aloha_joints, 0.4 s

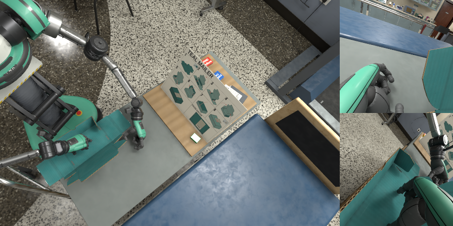R joints 52 47 -67 107 68 -50 -30, 453 -70 16, 14 -4 -99, 22 98 -1, 56, tips 14 -2 125, 13 93 127, 6 45 65, -10 42 58, -22 41 53. L joints 59 26 -63 50 125 -34 -12, 647 62 28, -12 -82 -57, -99 14 1, 31, tips 15 -15 107, 16 -79 108, 6 -44 74, -10 -41 66, -21 -39 59. Torso joints 239. Base. Camera 852 -120 1141, -11 37 -92, 84 53 12
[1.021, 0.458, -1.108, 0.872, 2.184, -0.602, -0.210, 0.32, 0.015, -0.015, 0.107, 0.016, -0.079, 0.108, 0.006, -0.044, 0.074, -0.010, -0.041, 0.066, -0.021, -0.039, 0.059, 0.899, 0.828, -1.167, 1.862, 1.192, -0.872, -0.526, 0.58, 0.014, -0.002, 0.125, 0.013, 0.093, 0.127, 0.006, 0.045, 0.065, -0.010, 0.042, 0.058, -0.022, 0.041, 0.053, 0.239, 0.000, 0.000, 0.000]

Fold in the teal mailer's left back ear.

[0.954, 0.616, -1.171, 1.164, 2.208, -0.469, -0.120, 0.33, 0.016, -0.015, 0.107, 0.016, -0.079, 0.108, 0.006, -0.044, 0.074, -0.010, -0.041, 0.066, -0.021, -0.039, 0.059, 0.894, 0.820, -1.178, 1.840, 1.189, -0.876, -0.535, 0.43, 0.015, 0.005, 0.126, 0.015, 0.089, 0.128, 0.006, 0.044, 0.064, -0.010, 0.043, 0.057, -0.022, 0.041, 0.052, 0.238, 0.000, 0.000, 0.000]
